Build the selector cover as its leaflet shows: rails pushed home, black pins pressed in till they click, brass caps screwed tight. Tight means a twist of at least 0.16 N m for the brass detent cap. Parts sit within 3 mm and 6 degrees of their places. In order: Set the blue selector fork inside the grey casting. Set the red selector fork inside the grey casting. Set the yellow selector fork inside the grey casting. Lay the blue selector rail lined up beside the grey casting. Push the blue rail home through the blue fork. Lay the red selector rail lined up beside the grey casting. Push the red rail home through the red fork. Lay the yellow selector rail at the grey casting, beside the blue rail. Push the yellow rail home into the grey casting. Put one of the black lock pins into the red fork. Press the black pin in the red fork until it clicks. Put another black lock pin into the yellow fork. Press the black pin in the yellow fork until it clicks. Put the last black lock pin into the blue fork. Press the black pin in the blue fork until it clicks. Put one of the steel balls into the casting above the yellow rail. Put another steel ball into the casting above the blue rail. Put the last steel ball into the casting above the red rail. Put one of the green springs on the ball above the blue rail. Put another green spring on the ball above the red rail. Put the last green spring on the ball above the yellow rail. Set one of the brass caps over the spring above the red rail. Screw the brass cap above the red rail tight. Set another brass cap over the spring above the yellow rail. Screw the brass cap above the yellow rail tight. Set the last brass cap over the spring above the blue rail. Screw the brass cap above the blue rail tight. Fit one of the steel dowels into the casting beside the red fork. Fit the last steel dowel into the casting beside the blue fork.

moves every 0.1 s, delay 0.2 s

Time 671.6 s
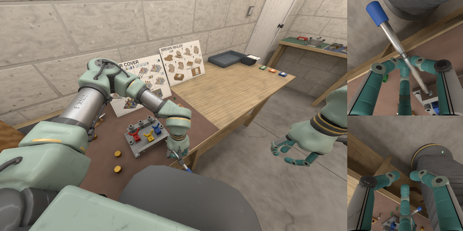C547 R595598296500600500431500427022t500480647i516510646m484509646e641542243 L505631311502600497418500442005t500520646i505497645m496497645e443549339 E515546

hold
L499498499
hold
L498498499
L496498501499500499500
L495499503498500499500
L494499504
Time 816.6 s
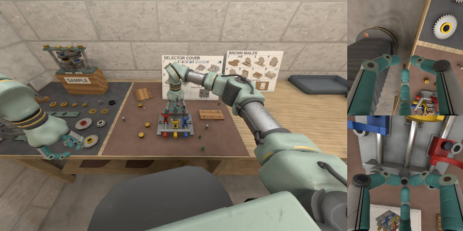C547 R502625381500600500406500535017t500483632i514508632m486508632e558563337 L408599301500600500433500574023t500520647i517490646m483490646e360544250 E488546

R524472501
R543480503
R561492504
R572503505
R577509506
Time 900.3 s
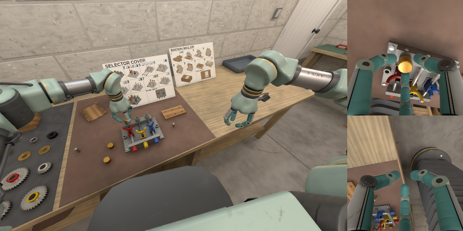C547 R565599333500600500473500404024t500480647i517510647m483510647e626545298 L435622357500600500522500598037t500527647i523487646m477487647e396549299 E488546

L499499498500424500500
L499499499500424501500
L500499498500424501500
L500499498500423500500
L500498499501423500500
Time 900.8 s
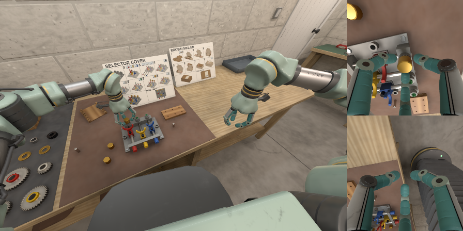C547 R565599333500600500473500404024t500480647i517510647m483510647e626545298 L435622357500600500426500567037t500527647i523487646m477487647e395553299 E488546

L499499499500423500500
L499499499500424500500t500496500i497502500m504502500
L499499498500424500500t500495500i496502500
L499499498500428500500t500495500i496502500m505502500
L499499498500447500500t500495500i496502500m505502500
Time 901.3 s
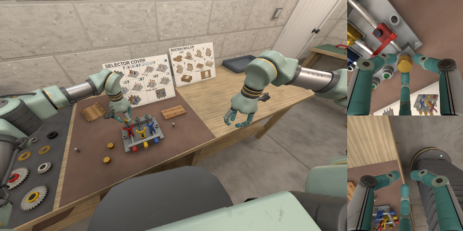C547 R565599333500600500473500404024t500480647i517510647m483510647e626545298 L435622357500600500406500467036t500526647i522487646m478488647e395558298 E488546

L499499499500470500500t500495500i496503500m505502500
Lt500500499i499501500m500501500
Lt500491496i488506494m511508494
Lt500482491i477512486m522514486
Lt500482491i477512486m522514486
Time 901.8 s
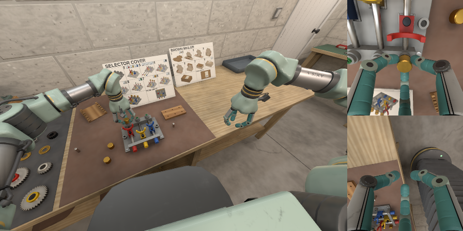C547 R565599333500600500473500404024t500480647i517510647m483510647e626545298 L435622357500600500447500415026t500521647i520490647m482489647e395562298 E488546

L500498499500513500500m521513487
L500498498500535500500
L500498499500557500500
L499498499500570500500i478512487m522512486
L499498499500575499500
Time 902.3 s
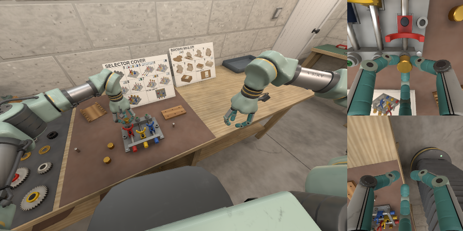C547 R565599333500600500473500404024t500480647i517510647m483510647e626545298 L435622357500600500442500418023t500519646i518490646m483491646e395561298 E488546

L499498498500576499500t500481490i476514485m525513484
L499498498500577499500t500480489i474515483m527513482
L499498498500577500500t500478488i473516482m528514481
L500498498500577500500t500477487i471517479m530516478
L500498498500576500500
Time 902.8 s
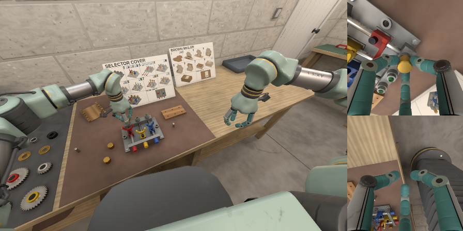C547 R565599333500600500473500404024t500480647i517510647m483510647e626545298 L435622357500600500401500511023t500519646i517490646m483491646e395556298 E488546

L499498498500576499500
L499498498500577499500
L499498498500577499500
L499498498500577500500i472517480m531515478
L499498498500576500500
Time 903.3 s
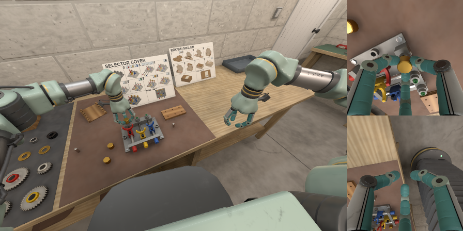C547 R565599333500600500473500404024t500480647i517510647m483510647e626545298 L435622356500600499461500592022t500519646i517490646m483491646e396551299 E488546

L499498499500577500500
L499498499500577500500
L498498499500577499500
L498498499501576499500
L498498499501576499500
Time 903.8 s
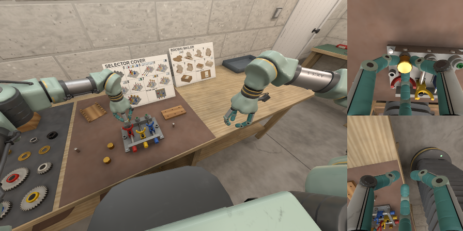C547 R565599333500600500473500404024t500480647i517510647m483510647e626545298 L435622356500600499562501578022t500519646i517490646m483491646e397547299 E488546

L498498499501577500500
L498498499500577500500m531514478
L499498499500577500500
L499498500500577500500
L499498500501577500500t500488494i484509491m517508491
